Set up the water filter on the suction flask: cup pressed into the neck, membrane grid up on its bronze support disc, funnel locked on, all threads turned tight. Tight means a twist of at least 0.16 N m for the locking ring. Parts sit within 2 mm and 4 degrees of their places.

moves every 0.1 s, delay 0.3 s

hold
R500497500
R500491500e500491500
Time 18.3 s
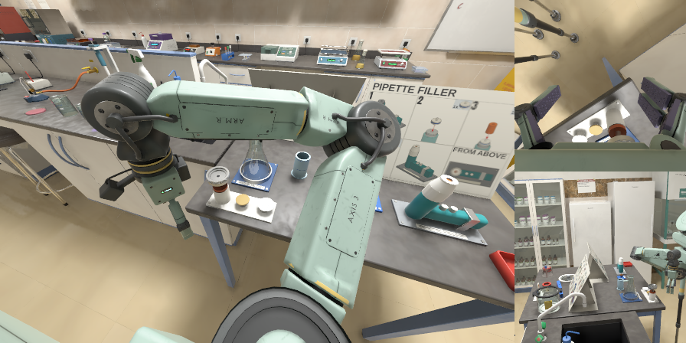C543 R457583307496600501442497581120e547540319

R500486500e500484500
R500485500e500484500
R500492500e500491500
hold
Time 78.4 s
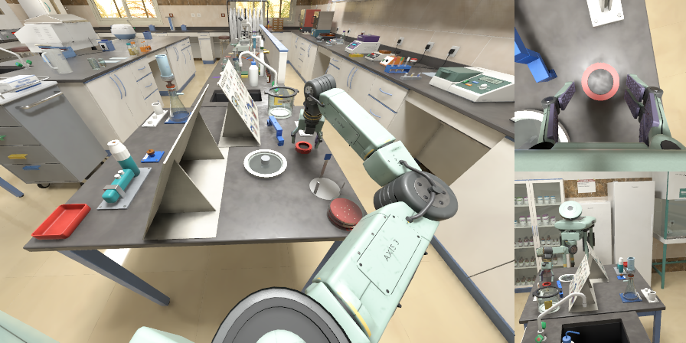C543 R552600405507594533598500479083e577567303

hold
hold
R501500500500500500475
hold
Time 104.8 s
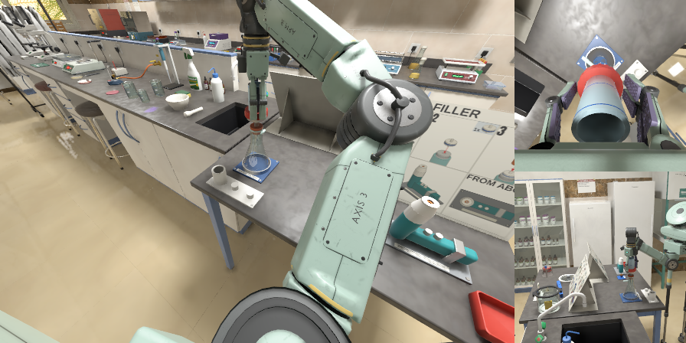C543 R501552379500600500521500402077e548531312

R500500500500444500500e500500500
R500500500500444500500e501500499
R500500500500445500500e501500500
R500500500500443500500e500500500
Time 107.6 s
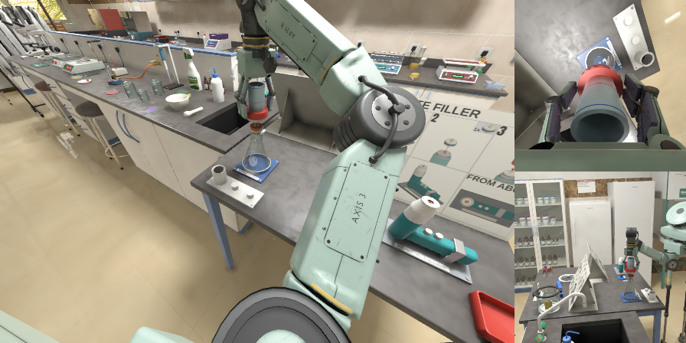C543 R501552378500600500410500456076e548533314

R500500500500535500495
R500500500500551500500
R500500500500555500500
R500500500500556500500
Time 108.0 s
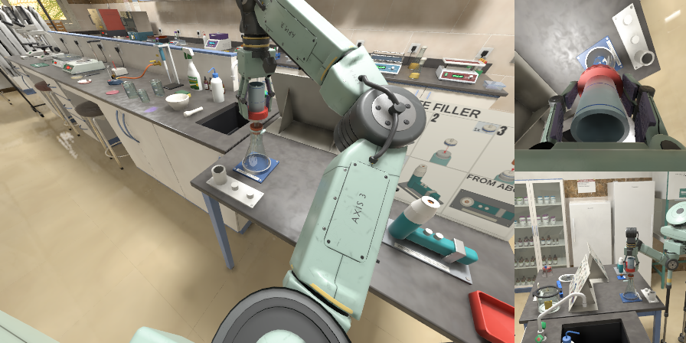C543 R501552378500600500408500462070e548532313

R500500501500558500500
R500500501500557500500e499495497
R500500501500556500500e500499500
R500500501500557500500e500501501
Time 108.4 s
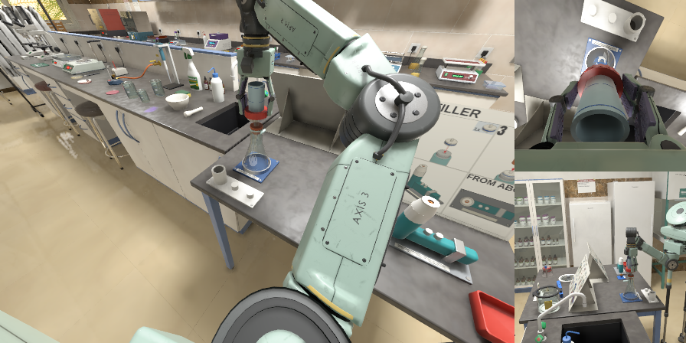C543 R501552378500600500408500538070e547528310

R500500501500557500500e500501500
R500500501500557500500e500500500
R500500501500557500500e500500500
R500500501500557500500e500501501
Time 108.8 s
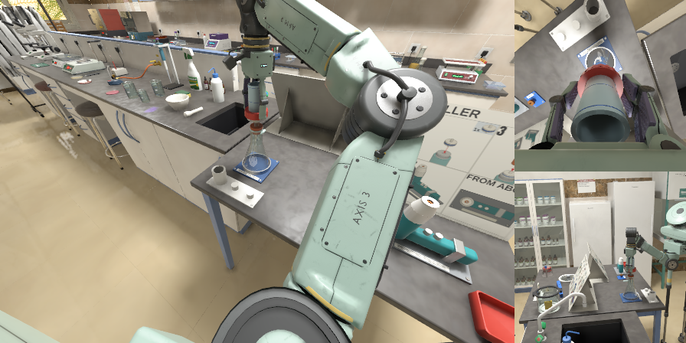C543 R501552378500600500466500594070e547527310

R500500501500556500500e500501501
R500500501500557500500e500500500
R500500501500557500500e499500500
R501500501500556500500e499501501
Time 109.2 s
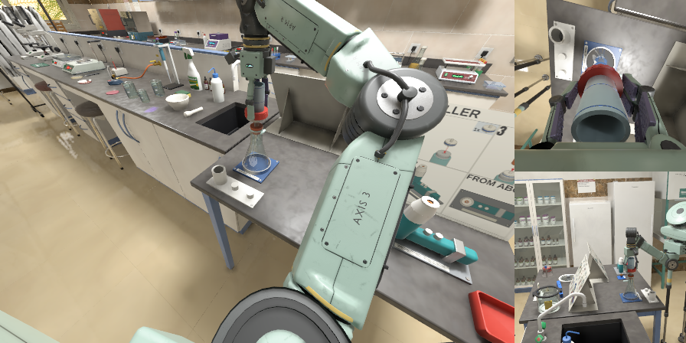C543 R501552378500600500547500588070e547527309

R501500500500556500500e500501501
R501500500500557500500e500500501
R500500500500557500500e500500501
R500500500500556500500e499500501
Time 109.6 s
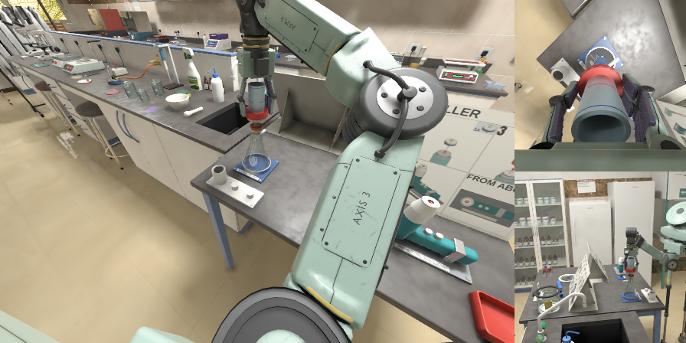C543 R501552379500600500597500524070e547527309

R500500500500557500500e499500501
R501500500500557500500e500500500
R501500500500557500500e500500500
R500500500500558500500e500500500
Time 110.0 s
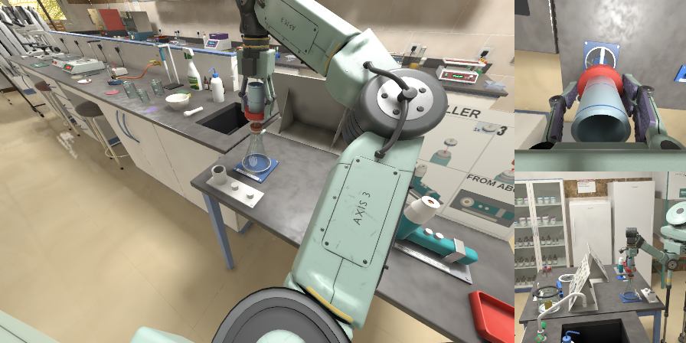C543 R501552379500600500584500445070e547527309

R500500500500557500500e500500501
R500500500500557500500e500500500
R500500500500557500500e500500500
R500500500500545500500
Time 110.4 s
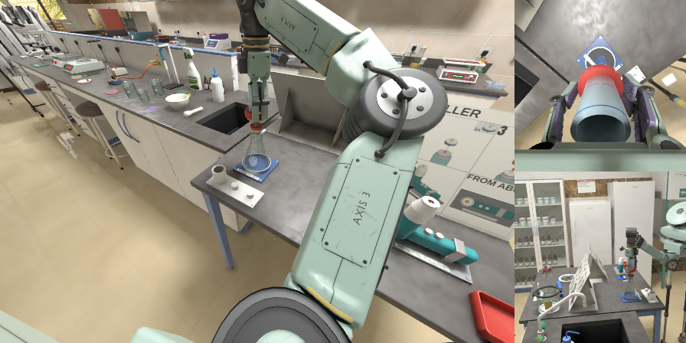C543 R501552379500600500515500401070e547527309

R500500500500522500500
Re500502501
hold
hold
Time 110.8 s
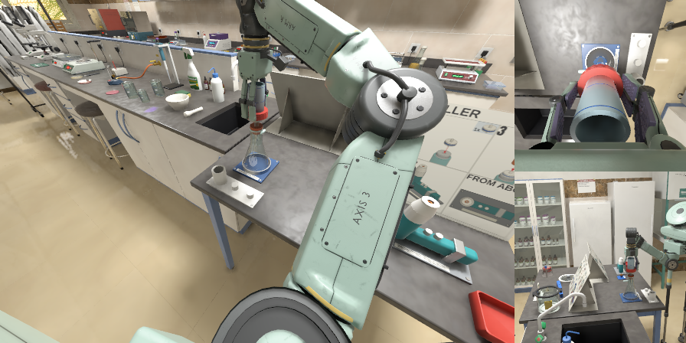C543 R501553379500600500442500419070e547526309

hold
R500500500500500500510
R500500500500500500507
hold
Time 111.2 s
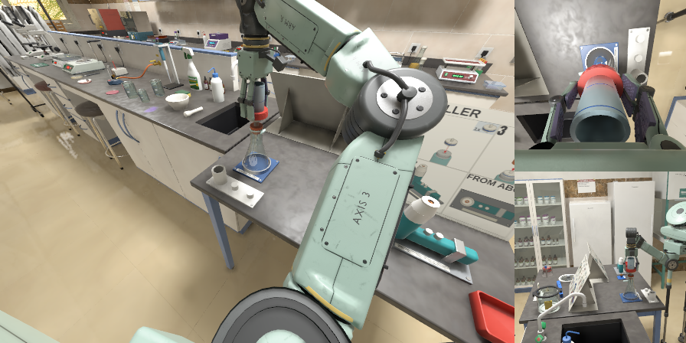C543 R501552379500600500438500422070e547527309

hold
R500500500500487500500
R500500500500465500500
R500500500500450500500
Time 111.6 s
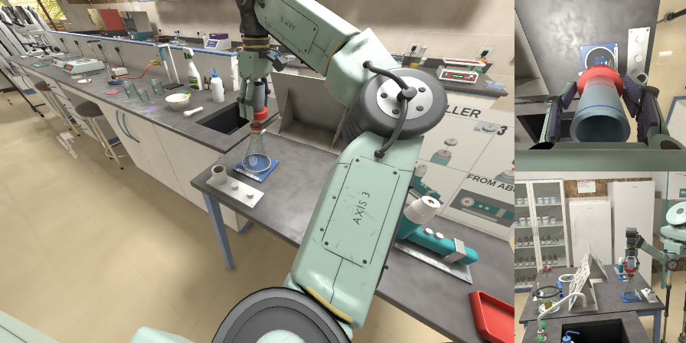C543 R501553379500600500437500422077e547527309

R500500500500445500500
R500500500500444500500
R500500500500443500500
R500500500500443500500e500505504
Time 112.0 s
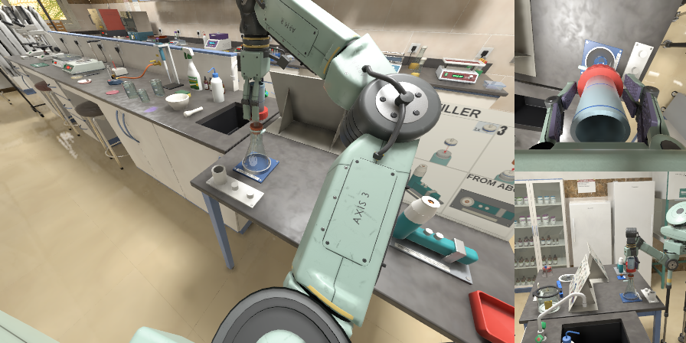C543 R501552379500600500476500403077e548529311

R500500500500443500500e500501501
R500500500500443500500e500499500
R500500500500444500500e500500500
R500500500500443500500e500500500
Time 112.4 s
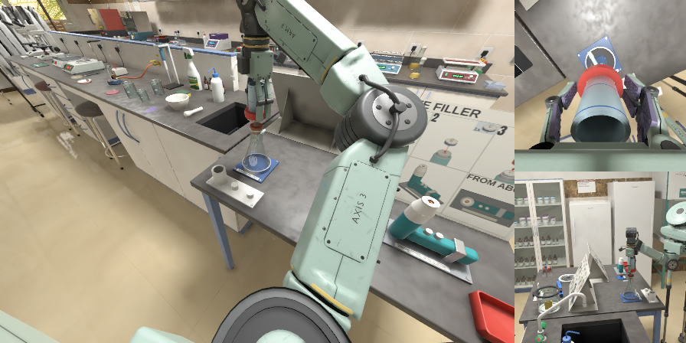C543 R501552379500600500555500416077e548533313

R500500500500443500500e500500500
R500500500500444500500e500499500
R500501500500443500500e500500500
R500500500500444500500e500500500
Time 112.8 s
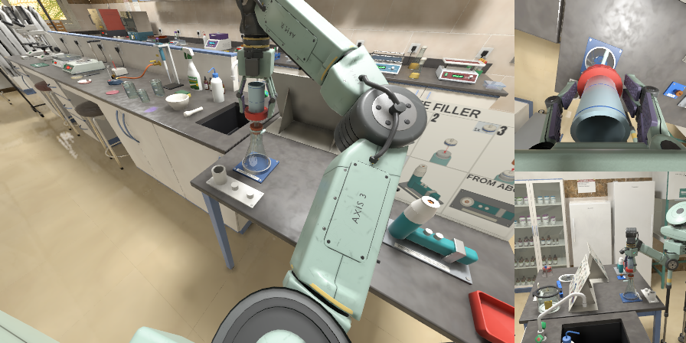C543 R501553379500600500599500485077e548533313

R500500500500443500500e500500500
R500500500500444500500e500500500
R500500500500444500500e500500500
R500500500500443500500e500500500
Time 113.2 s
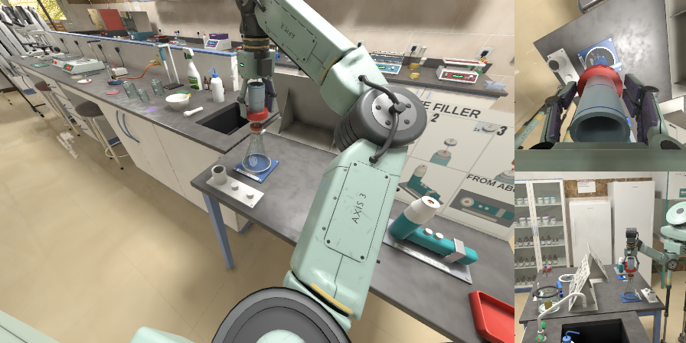C543 R501553379500600500577500563077e548533313

R500500500500443500500e500500500
R500500500500443500500e500500500
R500500500500443500500e500499500
R500500500500442500500e500499500
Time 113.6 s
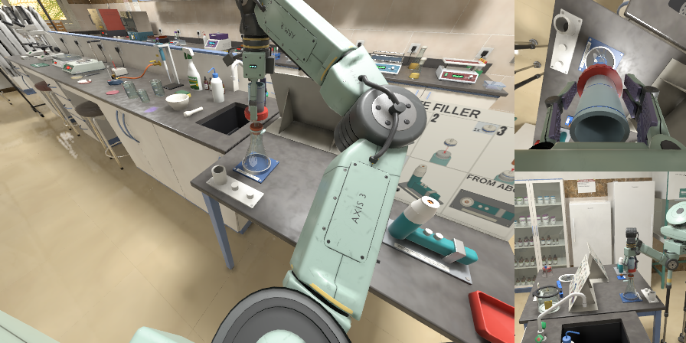C543 R501553379500600500507500600077e548533313

R500500500500443500500e500500500
R500500500500444500500e499500500
R500500500500444500500e499500500
R500500500500444500500e500500500
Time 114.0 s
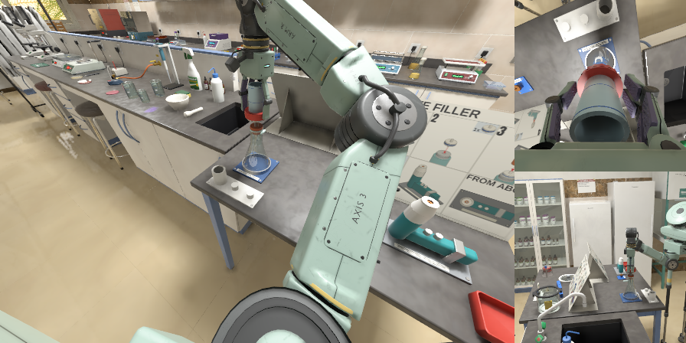C543 R501553379500600500430500571077e548533313

R500500500500444500500e500499500
R500500500500456500500
R500500500500478500500
hold
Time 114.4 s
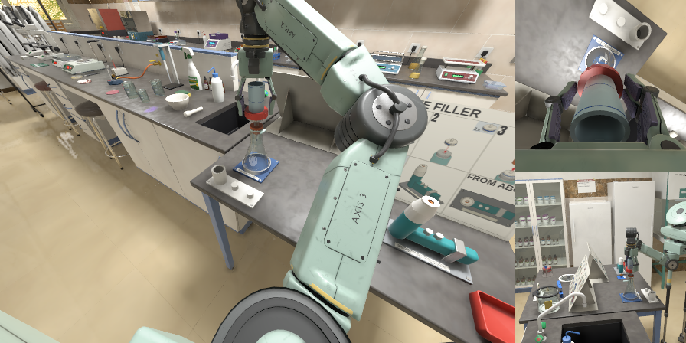C543 R501552379500600500400500497077e548533313

hold
R500500500500500500490
hold
hold
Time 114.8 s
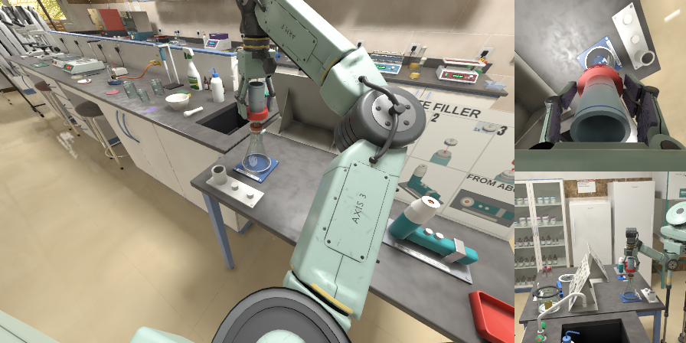C543 R501553379500600500409500458077e548533314

hold
hold
hold
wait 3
R500500500500500499495
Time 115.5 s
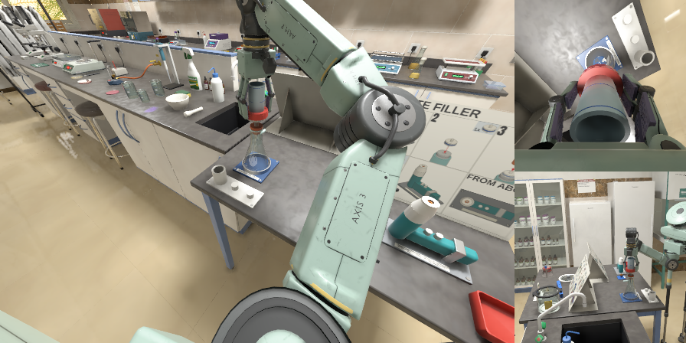C543 R501553379500600500409500458070e548533314

R500500500500512499500
R500500500500533500500
R500500500500548500500e499488492
R500500500500554499500
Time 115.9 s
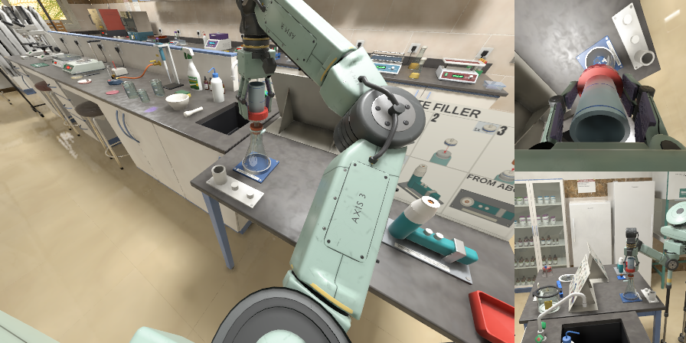C543 R501553379500600500409500459070e548533314

R500500500500555500500
R500500500500554500500
R500500500500554499500e498494497
R500500500500554500500e499498500
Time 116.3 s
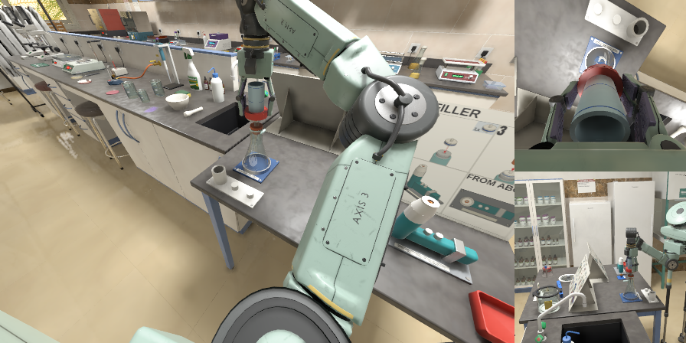C543 R501553379500600500404500527070e548529311

R500500500500554500500e499500501
R500500500500553500500e499500501
R500500500500555500500e500500501
R500500500500553500500e500500501
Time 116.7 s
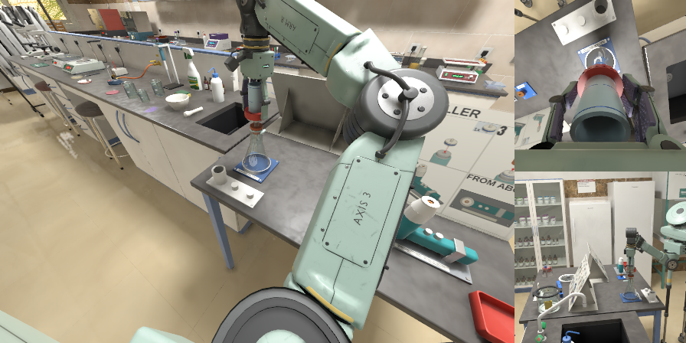C543 R501553379500600500451500587070e547527309

R500500500500554500500e499500501
R500500500500553500500e499500501
R500500500500555500500e499500501
R500500501500554500500e499499501
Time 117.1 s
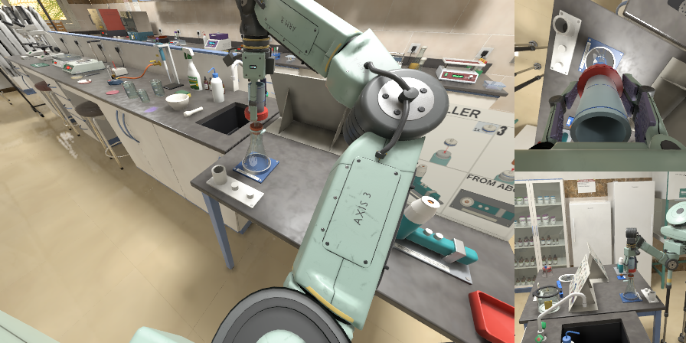C543 R501553378500600500528500596070e547527309

R500500501500546500500e499499500
R500500501500535500500
R500500501500526500500e500501500
R500500501500522500500
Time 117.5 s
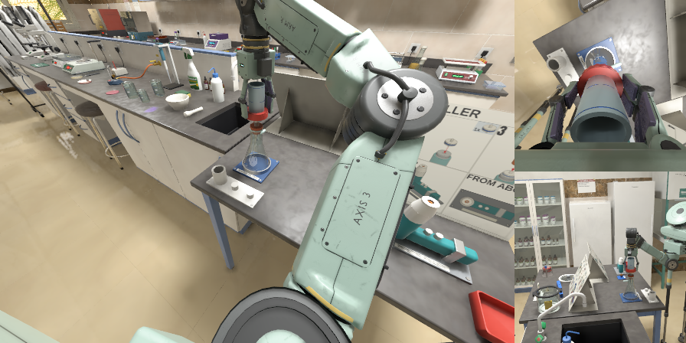C543 R501553379500600500588500548070e547527309

R500500501500522500500e500501501
R500500501500522500500
R500500501500518500500
R500500500500499500500
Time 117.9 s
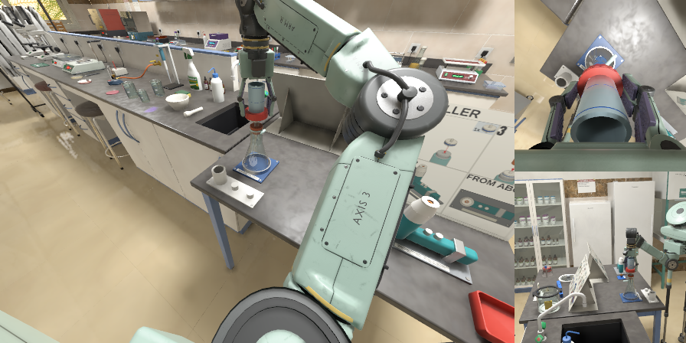C543 R501553378500600500599500512070e547527309

hold
hold
hold
hold
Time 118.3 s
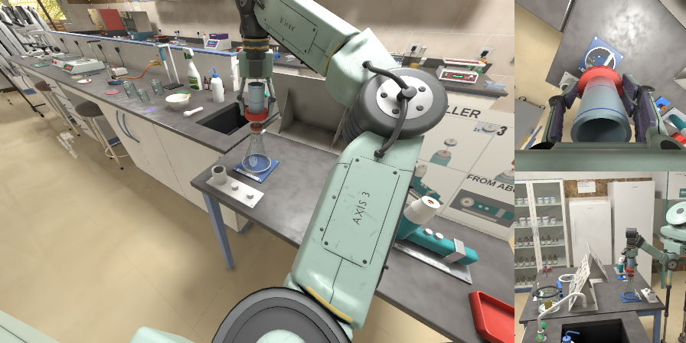C543 R501553379500600500600500501070e547527309

R500500499500506500500
R500500499500511500500
R500500499500509500500e500501501
hold
hold
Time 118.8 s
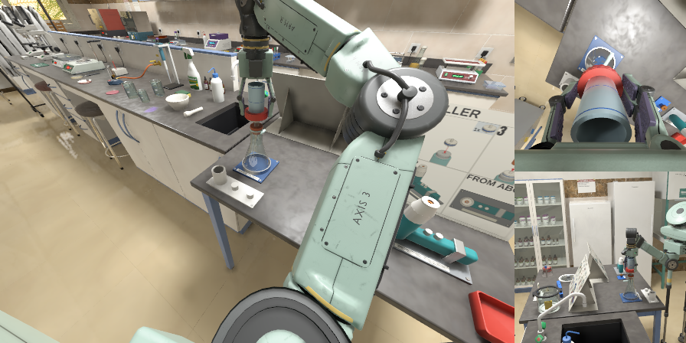C543 R501553379500600500600500496070e547526309

hold
R500500500500502500514
hold
hold
hold
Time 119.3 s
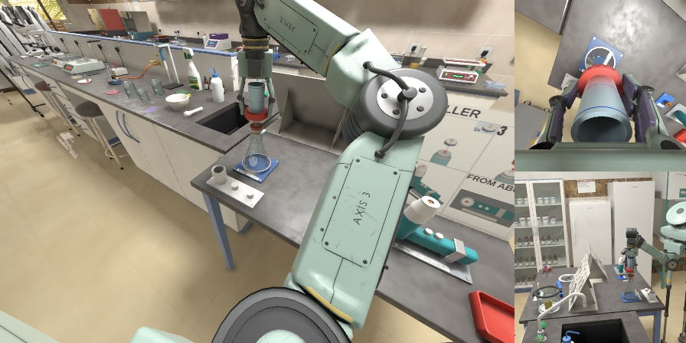C543 R501553378500600500600500492070e547527309

hold
hold
R499499494502500500511
R498498483505500500500e518498486
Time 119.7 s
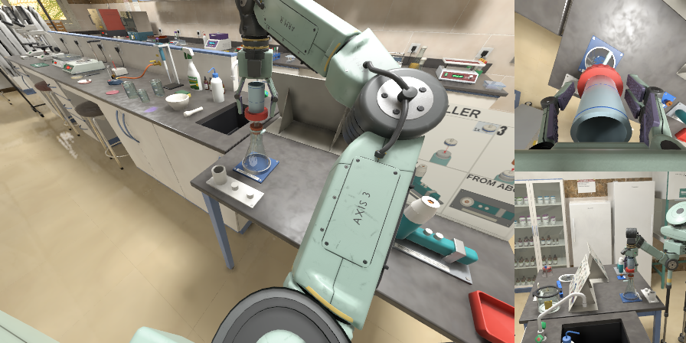C543 R501553378500600500600500491084e547527309

R498496470509500501500e530503480
R497494460512500501500e537507474
R497493460515500501500e536507472
R498491470517500501500e530510478
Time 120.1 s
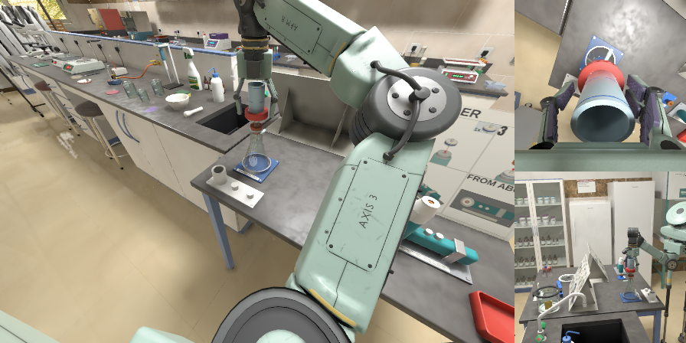C543 R500553375501600503600500490087e551526306

R500490478518500502500e526512481
R501489483518500502500e522509480
R501489485519500501500e520506477
R500489485519500501500
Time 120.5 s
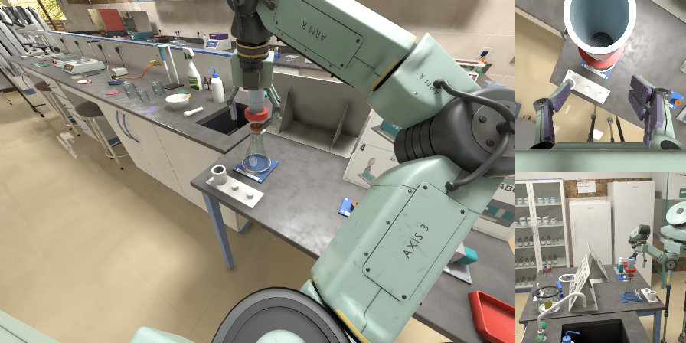C543 R499550360500597525600503491095e565529296

R501489486518500501500
R501489486517500501500
R501492488515500501500
R501494491511500501500
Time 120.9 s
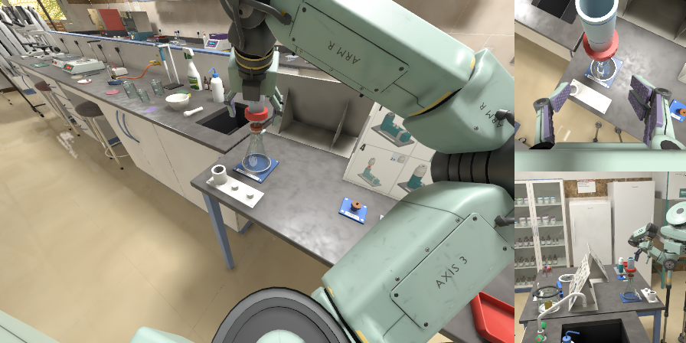C543 R499545353498586552599507492095e574532286

R500496496506500501500
hold
R500500500
hold
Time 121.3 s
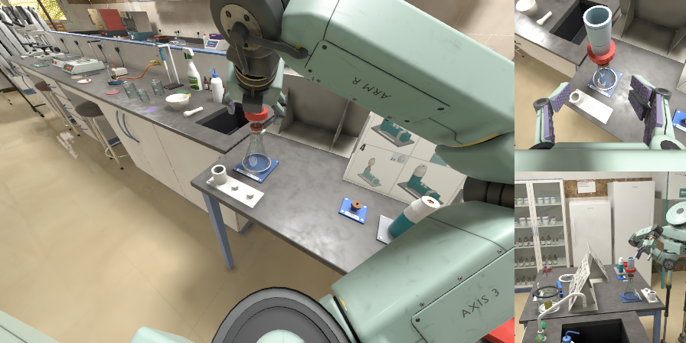C543 R500541348497572569599510494095e579535279

hold
hold
hold
hold
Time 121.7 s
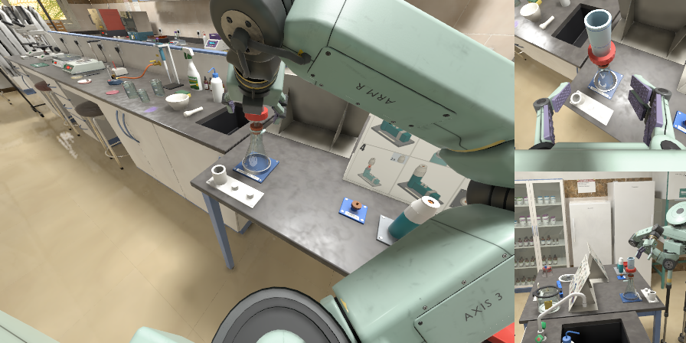C543 R500541348497571570599511494095e580535278

hold
hold
hold
hold
